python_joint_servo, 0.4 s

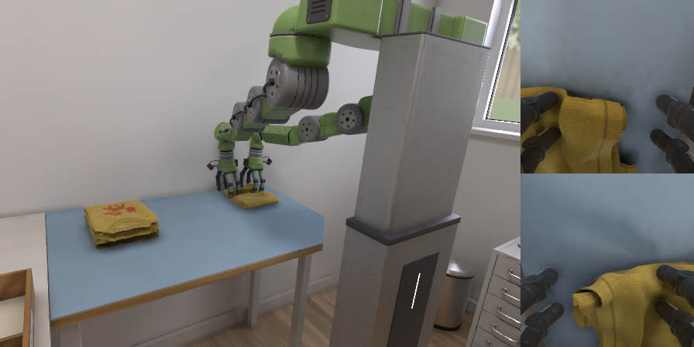R joints -10 55 4 26 153 102 -22, 677 -72 821, 0 8 -100, -100 0 0, 87, tips 18 -51 146, 18 52 146, -18 53 146, -18 -51 147. L joints -13 69 -9 18 157 92 -16, 678 42 821, -1 -8 -100, 100 0 -1, 87, tips 18 51 147, 18 -52 147, -18 -52 147, -18 50 147. Torso joints 699. Base. Camera -511 676 1282, 80 -54 -27, -54 -84 7
right.servo_j([-0.174, 0.962, 0.073, 0.455, 2.674, 1.772, -0.380])
right.gripper.move(0.087)
right.move_thumb(0.018, -0.051, 0.146)
right.move_index(0.018, 0.052, 0.146)
right.move_middle(-0.018, 0.053, 0.146)
right.move_ring(-0.018, -0.051, 0.147)
left.servo_j([-0.221, 1.201, -0.149, 0.311, 2.746, 1.610, -0.278])
left.gripper.move(0.087)
left.move_thumb(0.018, 0.051, 0.147)
left.move_index(0.018, -0.052, 0.147)
left.move_middle(-0.018, -0.052, 0.147)
left.move_ring(-0.018, 0.050, 0.147)
torso.move(0.699)
base.move(0.000, 0.000, 0.000)

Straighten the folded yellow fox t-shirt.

right.servo_j([-0.176, 0.884, 0.182, 0.512, 2.617, 1.887, -0.426])
right.gripper.move(0.086)
right.move_index(0.018, 0.051, 0.147)
right.move_middle(-0.018, 0.052, 0.147)
left.servo_j([-0.223, 1.066, -0.097, 0.576, 2.637, 1.848, -0.367])
left.gripper.move(0.084)
left.move_index(0.018, -0.049, 0.147)
left.move_middle(-0.018, -0.050, 0.147)
left.move_ring(-0.018, 0.051, 0.147)
torso.move(0.703)
